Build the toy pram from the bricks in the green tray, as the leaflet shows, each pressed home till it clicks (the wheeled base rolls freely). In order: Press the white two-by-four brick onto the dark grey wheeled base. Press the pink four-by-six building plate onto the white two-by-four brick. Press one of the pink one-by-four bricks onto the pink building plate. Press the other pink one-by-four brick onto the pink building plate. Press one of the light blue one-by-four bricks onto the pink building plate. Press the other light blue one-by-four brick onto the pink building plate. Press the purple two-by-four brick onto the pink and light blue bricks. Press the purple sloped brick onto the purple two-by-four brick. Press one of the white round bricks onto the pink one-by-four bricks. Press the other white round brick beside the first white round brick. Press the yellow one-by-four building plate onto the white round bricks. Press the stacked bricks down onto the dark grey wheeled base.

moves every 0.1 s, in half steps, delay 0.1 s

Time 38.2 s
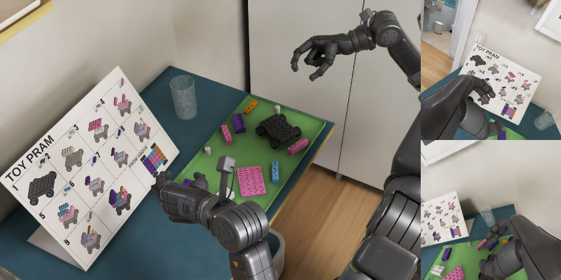C546 R545707506437554444432495573043t515518624i523575625m506576625r490540566l479539560e643742513 L470694410497548588600503502044t515483624i524424625m506424625r490460566l479461559e519732322

R539574550507504485500 L492572571488522498500i500499500
R533570542505504485500t500499500m500501500 L492574571487522500500m500499500
R523550528504504489500r500501500 L493574569487522500500
R510524514 L493572569487522500500
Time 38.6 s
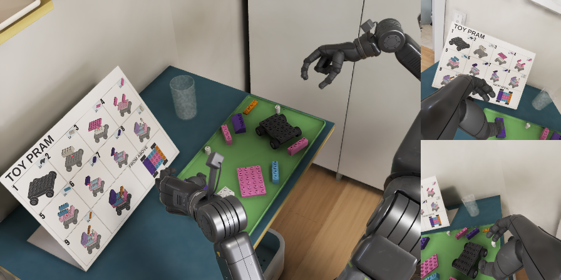C546 R553723516441563449434499575044t515517624i524576625m506577625r490540566l479539559e656743506 L470711425511556582599502485045t515483624i524423625m506423625r490459566l479461559e517735327

L492568565487520500500
L493564556487522502500
L494546538491516503500
L499520516496508501500
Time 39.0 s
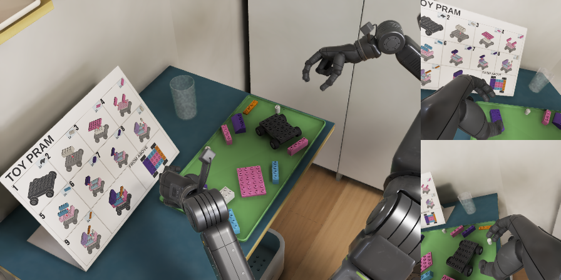C546 R554724517442564450434500575044t515517624i524576625m506577625r490540566l479539559e658743505 L469725438523563574595500469045t515483624i524423625m506423625r490459566l479461559e514737335

L501504503
hold
hold
hold
L498498499
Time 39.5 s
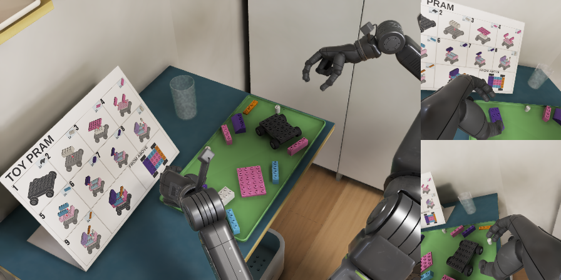C546 R554724517442564450434500575044t515517624i524576625m506577625r490540566l479539559e658743505 L469727439525564573595500468045t515483624i524423625m506423625r490459566l479461559e513737336

L498496499
hold
hold
hold
L504492501486506504500
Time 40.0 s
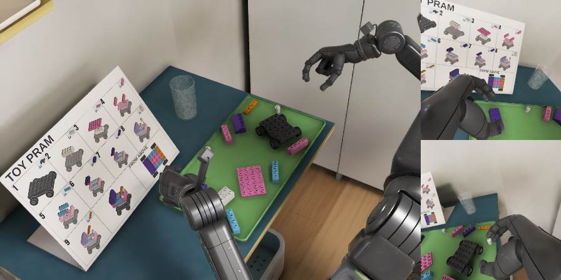C546 R554724517442564450434500575044t515517624i524576625m506577625r490540566l479539559e658743505 L469727439525564573595500468045t515483624i524423625m506423625r490459566l479461559e513737336

L509486505474514510500
L515490507469518513500
L523506507469518513500
L531516508468518515500
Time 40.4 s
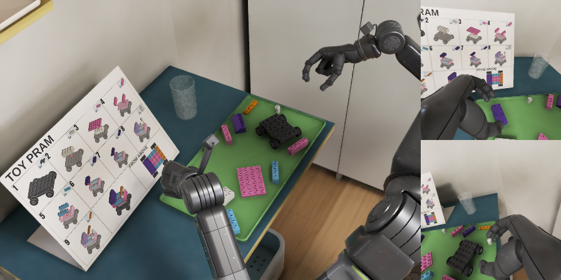C546 R554724517442564450434500575044t515517624i524576625m506577625r490540566l479539559e658743505 L471726439526578557591500459045t515483624i524423625m506423625r490459566l479461559e507732339

L535522509469518517500
L535528509470516516500
L535532509471516518500
L535532509471518518500
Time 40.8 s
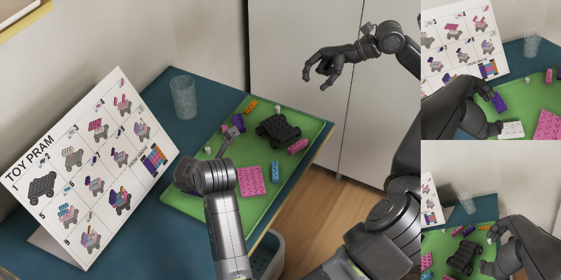C546 R554724517442564450434500575044t515517624i524576625m506577625r490540566l479539559e658743505 L478732440521591535585500448045t515483624i524423625m506423625r490459566l479461559e503728343

L535532509471518518500
L530532510472518521500
L527530509474518521500
L519528506475516519500
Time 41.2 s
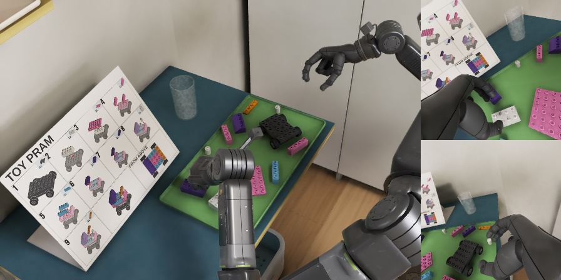C546 R554724517442564450434500575044t515517624i524576625m506577625r490540566l479539559e658743505 L485739441510599513577500437045t515483624i524423625m506423625r490459566l479461559e501728348

L511526504477514518500
L506516502488508511500
hold
hold
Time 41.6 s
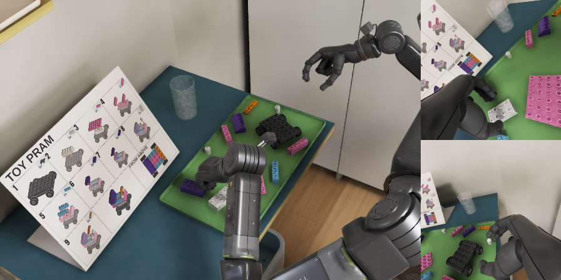C546 R554724517442564450434500575044t515517624i524576625m506577625r490540566l479539559e658743505 L487744442500600500572500431045t515483624i524423625m506423625r490459566l479461559e499727352

L501498498500500500500
hold
L498502499
L498516499
L499530497
L499530496
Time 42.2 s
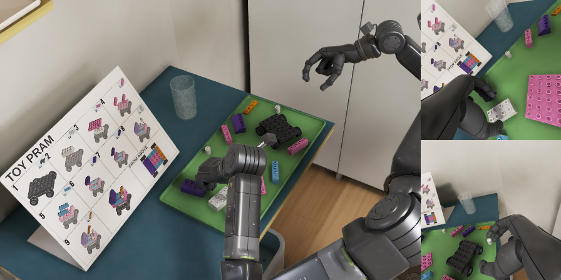C546 R554724517442564450434500575044t515517624i524576625m506577625r490540566l479539559e658743505 L486745442500600500572500431045t515483624i524423625m506423625r490459566l479461559e500728352

L501522498
L500516500
L500510500
hold
